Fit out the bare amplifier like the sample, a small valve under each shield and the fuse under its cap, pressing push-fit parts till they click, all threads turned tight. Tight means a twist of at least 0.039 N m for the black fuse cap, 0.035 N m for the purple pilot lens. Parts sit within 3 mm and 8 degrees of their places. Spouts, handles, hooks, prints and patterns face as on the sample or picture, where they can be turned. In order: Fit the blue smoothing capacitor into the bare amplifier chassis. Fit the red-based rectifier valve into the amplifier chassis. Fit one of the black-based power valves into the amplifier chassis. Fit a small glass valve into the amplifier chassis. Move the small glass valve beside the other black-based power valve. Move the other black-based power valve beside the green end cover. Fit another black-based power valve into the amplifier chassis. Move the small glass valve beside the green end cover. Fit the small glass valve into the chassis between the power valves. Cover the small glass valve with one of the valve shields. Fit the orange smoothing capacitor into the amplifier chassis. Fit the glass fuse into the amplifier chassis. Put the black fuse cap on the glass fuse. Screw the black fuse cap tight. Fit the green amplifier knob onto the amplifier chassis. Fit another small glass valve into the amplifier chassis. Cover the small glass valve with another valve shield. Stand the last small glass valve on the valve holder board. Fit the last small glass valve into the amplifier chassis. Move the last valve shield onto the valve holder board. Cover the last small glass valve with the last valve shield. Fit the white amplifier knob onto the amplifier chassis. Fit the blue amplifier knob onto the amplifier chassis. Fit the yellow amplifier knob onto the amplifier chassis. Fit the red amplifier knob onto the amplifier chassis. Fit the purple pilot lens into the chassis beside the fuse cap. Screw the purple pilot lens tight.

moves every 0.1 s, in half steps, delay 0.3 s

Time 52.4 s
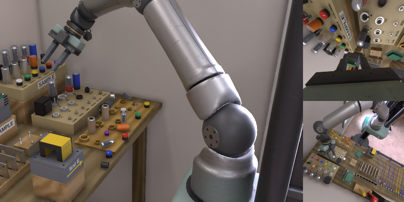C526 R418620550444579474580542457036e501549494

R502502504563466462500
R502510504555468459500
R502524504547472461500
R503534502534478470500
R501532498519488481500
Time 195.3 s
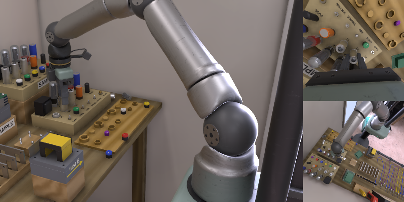C526 R431649542500600500548500412023e500553498

R498524499
R498506499
R498502499
R498502499501500498510
R498502499501500498508
hold
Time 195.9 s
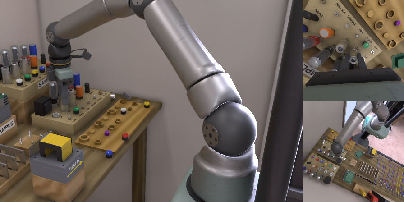C526 R431649542500600500548500412023e500553498

hold
R502496501
R499486502
R500474500
R502454501502502501500
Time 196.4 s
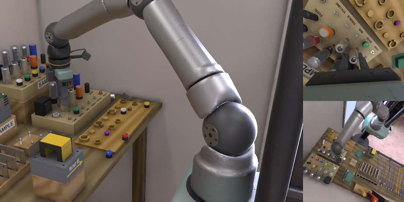C526 R430649542501600500548500412031e499553497

R509438508502506504500
R527442525510520511500
R546462544517536518500e555448481
R564480560522550529500
R575492572524558537494
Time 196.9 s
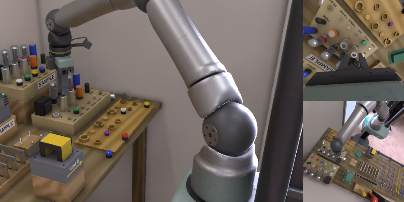C526 R433636545497600504541505409031e504545494

R582494576522560543500
R583496577519558548500
R583496577515556550500
R582494576513554554500
R582498576510552559500
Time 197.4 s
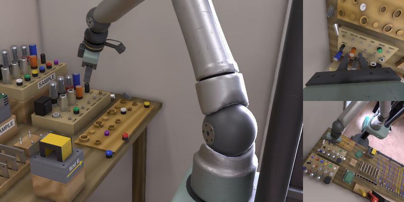C526 R451633561475592529490528404031e518534488

R581508574507548559500
R574526567503540554500
R560540555503530547500e619572570
R540540538503518533500e582562550
R518530516501508517500e543542530
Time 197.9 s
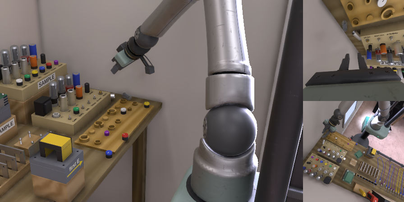C526 R474634582453569555434514426025e541533494

R505516503e517520514
R502506501
R500500500500500500500
hold
R500502500
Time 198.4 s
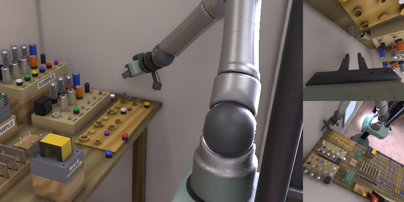C526 R481642588447557562424500435025e560547505

R500514500
R500528500
R500538500
R500542500
R501544498
R501544498
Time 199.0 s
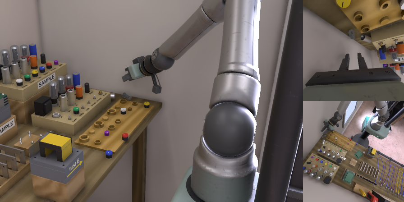C526 R481646588447557562424500435025e560549507

R500542500
R500540500
R501536498
R500530500
R500520500
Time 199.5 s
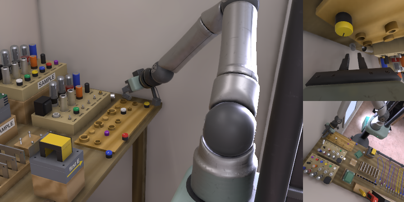C526 R481658588447557562424500435025e561557513

R500514500e497508505
Re496502502
R500502500500500500475
hold
hold
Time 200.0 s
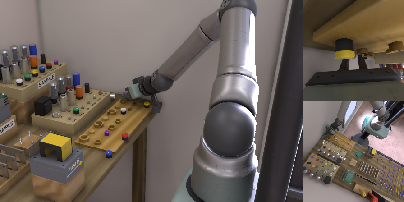C526 R481664588447558562424500435025e561562516

hold
R500498500
R500488500
R500474500
R500456496
R502444489
R506452466
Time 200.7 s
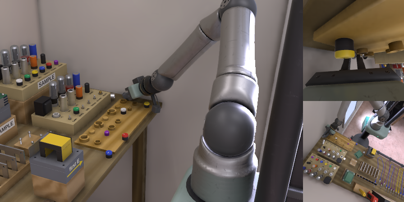C526 R481662588447557562424500435018e561560515

R507468438e498448463
R510484411500502500500e494450461
R511494395500504500500e495456463
R513500387e496462466
R514506390500502500500e494468472
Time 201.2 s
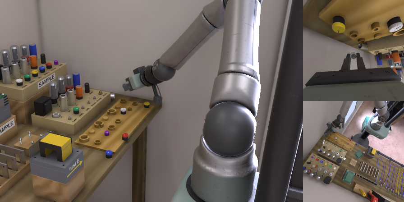C526 R483651578447557562424500435018e561547505

R512520401500502500500
R508532417
R506534447
R503528473
R499518490
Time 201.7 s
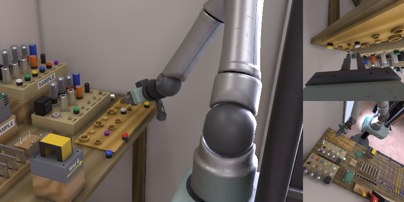C526 R486653549448557564422500437018e559541501

hold
R500500500500502500500
hold
hold
R500508500
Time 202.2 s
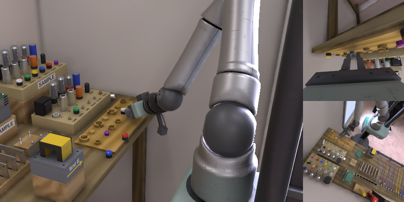C526 R486658543448557564422500437018e559544504

R500514500
R500516500
R500512500
R500508500
R500504500
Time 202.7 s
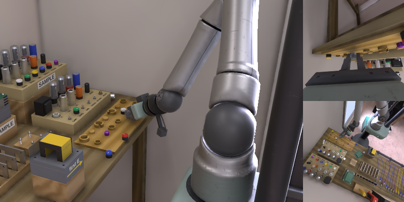C526 R486660543449557564422500438018e558547506

R500502500
hold
hold
R500500500500500500512
hold
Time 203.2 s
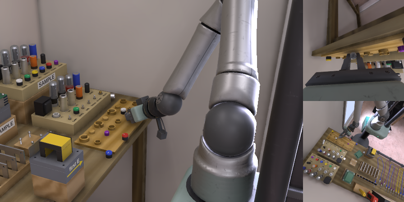C526 R486662543449557564422500438018e558548507

hold
hold
R500496500
R499484502497500498500
R501468503490500489500
R501452503480498475500
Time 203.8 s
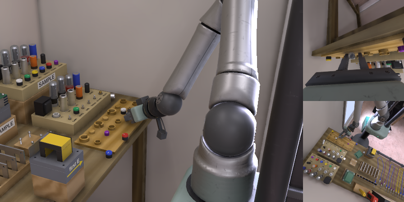C526 R486662543449557564422500438030e558548507

R499454502475498472500
R497470501479500477500
R499486502485500483500
R499492502486500484500
R502492501485500486500
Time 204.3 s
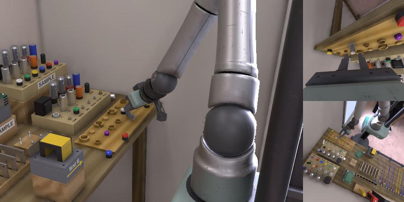C526 R486653544458572556423503437030e550532491

R499492502485498486500
R502494501486498484500
R497492501488500485500
R497494501487500487500
R499498502485498486500e421504468
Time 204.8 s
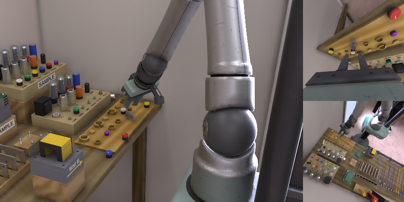C526 R486650544469584544424506436030e537525481

R502502501485498483500
R500500500485500483500
R503502502485500483500
R501502503485498483500
R500502500480498480504
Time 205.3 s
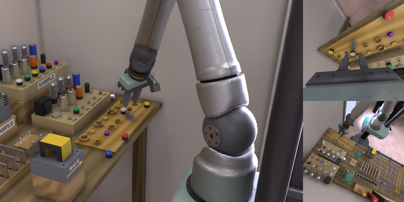C526 R485649544480593532426507433030e516524471

R500502500467498467500
R502502501451496454500e424566541
R501500503444494450500
R503504502445494453500
R501518498451496459500
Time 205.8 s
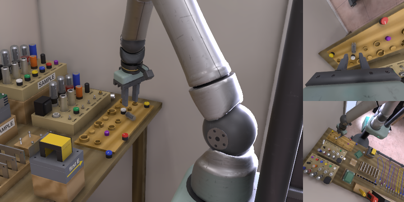C526 R486649544500599511428508431034e501531472

R499530497460498467500
R499530497474500481500
R499524497487500491500
R501512498
hold
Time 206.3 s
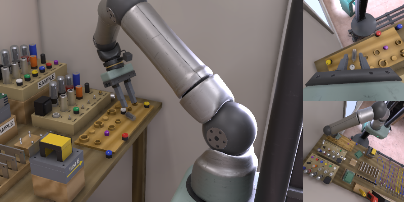C526 R486653545541584465434502425034e485560491

hold
hold
R500510504500522500500
R500520507500542500500
R500526507500532500500
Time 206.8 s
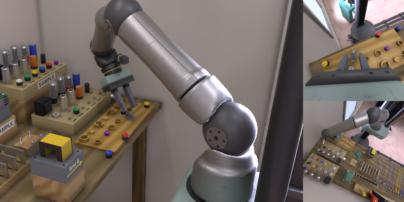C526 R486655545543582462434500425034e484562492

R499526502
R498522499
R501516498
hold
R500502500500500500467
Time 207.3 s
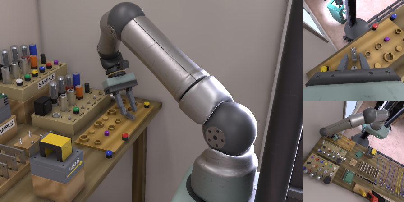C526 R486661546535582454420500440034e485568497

hold
hold
hold
R500498500
R497488501501500503500
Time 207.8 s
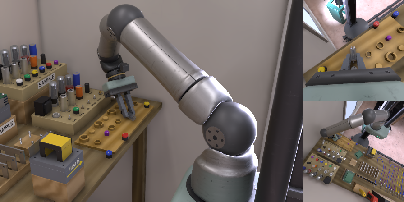C526 R486662546535582454420500440017e485568497

R494474498500498507500
R478454493500494519500
R458438487500490533500
R440428483504486550500
R423428479508480562500
R416440479513478568500
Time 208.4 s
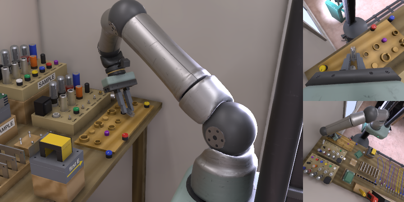C526 R483657545529584455421495439017e487563495

R413458480518478569500
R413476480523476567500
R414490478529476566500
R414496478533478564500
R415496481536480562500e549476501
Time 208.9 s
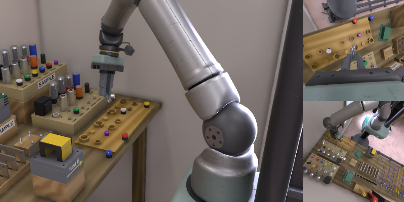C526 R461639539481592467451462421017e502539485

R417496482541482558500
R423498483544484554500
R432510484541488548500
R444524488536492540500
R460530491526496526500
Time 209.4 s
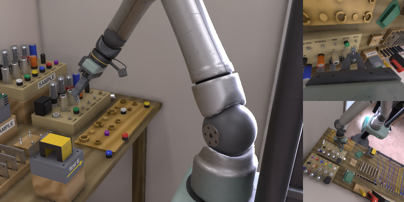C526 R437637534436576489489476403017e514533485

R479530496515498514500
R491520499507500507500
hold
hold
hold
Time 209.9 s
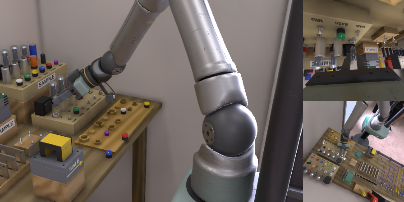C526 R426643531418558502498500400017e517539494

R498506499
R498510499
R500512500
R500512500
R500514500
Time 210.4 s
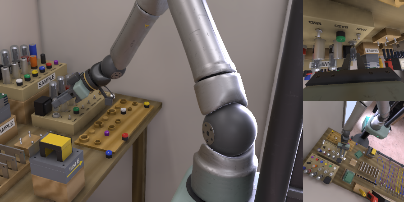C526 R426645531418557502497500400017e516540494

R500516500
R500520500499500497500
R500524500
R500532500
R500540500
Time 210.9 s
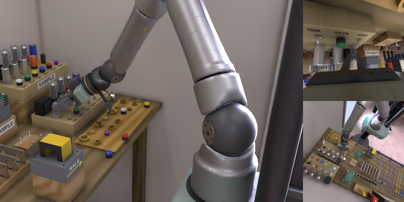C526 R425648531418557502498500400017e515542496

R500542500
hold
R496504502500500500500
hold
hold
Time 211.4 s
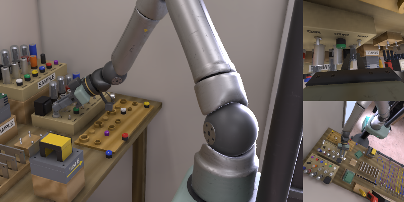C526 R426648531416555502498501400017e515542497

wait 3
R499502502
R499500502
R499500502500500500510
hold
R500498500
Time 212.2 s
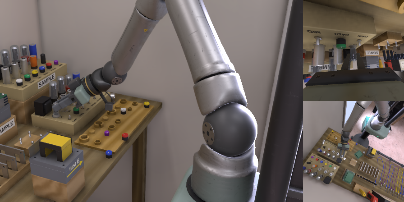C526 R426648531417555502498501400017e516542497

R500486500
R500472500
R502452501501500498500
R504438505505498496500
R513442520514490490500
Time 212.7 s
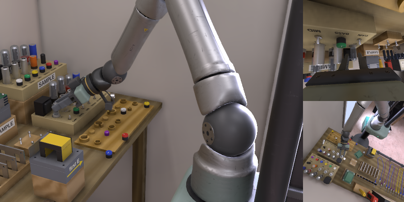C526 R426646531417555502498501400027e516540495

R524460540525480480500
R536482562535468468500
R545498574542460461530
R552508581543452459500
R554508582540448459500
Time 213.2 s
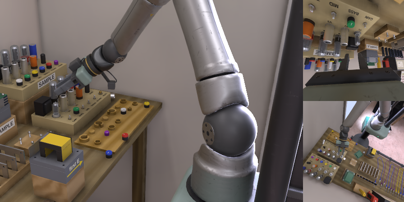C526 R430633538423564502510514402027e518533487

R552506581536446459500
R553508580533444457500
R555512581527442458500
R555520581522440459500
R555542581517438459500
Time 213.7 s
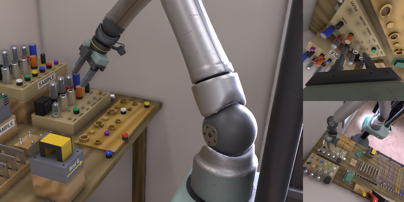C526 R444634560453588501562534429057e509540491

R552562579514438459500
R545574567508446465500
R536574552503458473500
R521558530503476485500
R507536514502490494500
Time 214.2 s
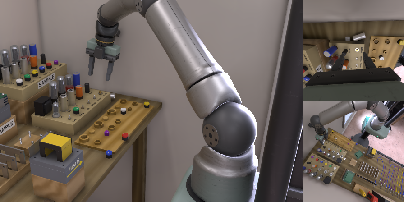C526 R459645582490600500598510482057e501561505

R501514503
hold
hold
hold
R498510499
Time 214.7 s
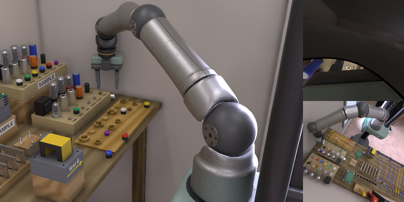C526 R463656587500600500600500498057e499570509

R498518499
R500524500
R500524500
R500518500
R500512500
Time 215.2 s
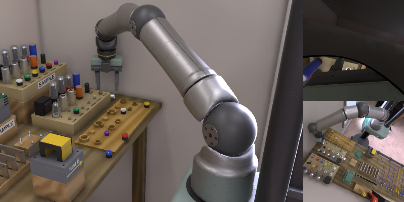C526 R463658587500600500600500498057e499572509

R500506500
hold
R500500500500502500497
hold
R500500500500500500497
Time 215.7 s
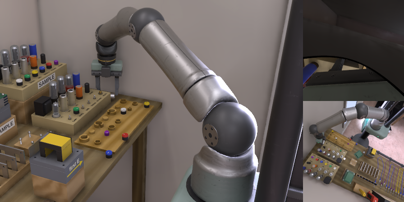C526 R463662587500600500600500498057e499573510

hold
R500500500500500500497
R500498500
R500496500
R500490500
R500486500
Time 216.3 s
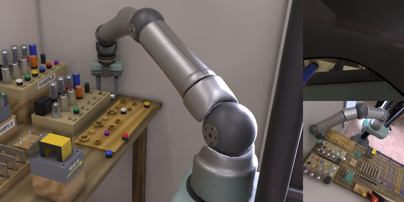C526 R463662587500600500600500497052e499573510

R500490500
hold
hold
R500488500
R500474500
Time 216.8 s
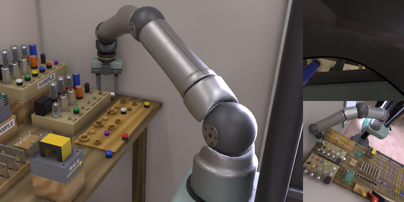C526 R463659587500600500600500497052e499572509

R501456498500498500500
R505442496500494500500
R516444482500482500500
R532458466498466499500
R549476450500448500500
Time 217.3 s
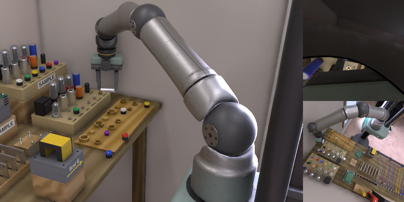C526 R463654587500600500600500498052e499569508

R560492441499434502500
R567498434498428499500
R565502432500426500500
R564508430500426500500
R565516432498428499500
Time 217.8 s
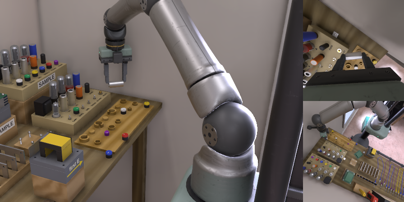C526 R475645575500600500591500543052e510547499

R556534443498438499500
R546548454500450500500
R527544470500468500500
R511530486498486499500
R505524496498496499500
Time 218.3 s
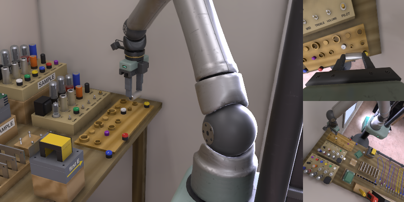C526 R491650557500600500546500589052e523536493

R502522501
R500516500
R500510500
R500506500
R500504500
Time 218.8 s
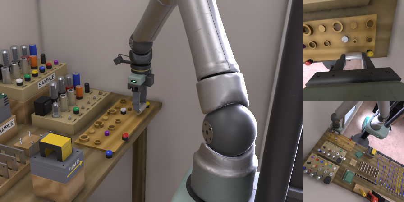C526 R494658554500600500536500593052e523538495

hold
hold
R500502500500500500510
hold
hold
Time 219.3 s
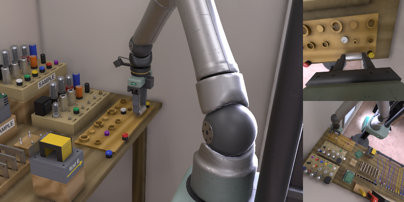C526 R494659554500600500537500593052e522538495

hold
R499492502501498498500
R499480502503494499500
R502464501509482497500
R503450502515464491500
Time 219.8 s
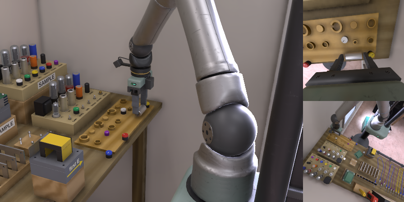C526 R494659554500600500536500593062e522538495

R500454500521448485500
R502472501526436481500
R503486502526432474500
R502494504525432469500
R501496503524434466497
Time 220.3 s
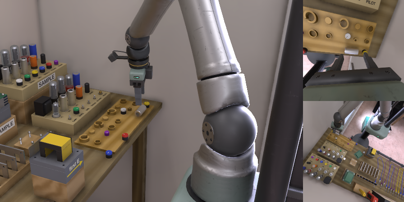C526 R494649555506599515504485599062e522532487

R502496501525436461500
R502494501523438457497
R501496503519440453500
R502504504517446451497
R501518503515452455500e435524482
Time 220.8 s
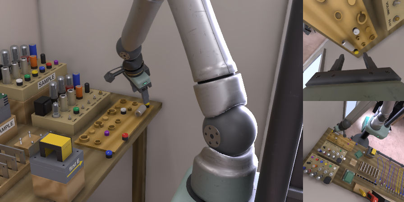C526 R495647555518586547433476570057e510528475

R500528500511464464497e442530494
R502530501507480478500e457528501
R500522500505492489497
R500510500502498497500
R500502500500500500497
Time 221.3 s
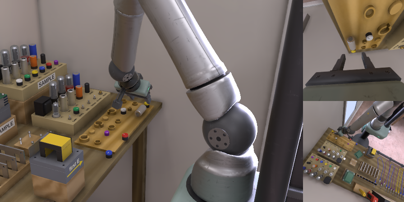C526 R495652556525572564408498538051e497533470

hold
R500500500500500500497
hold
R500504500500500500496
R500514500
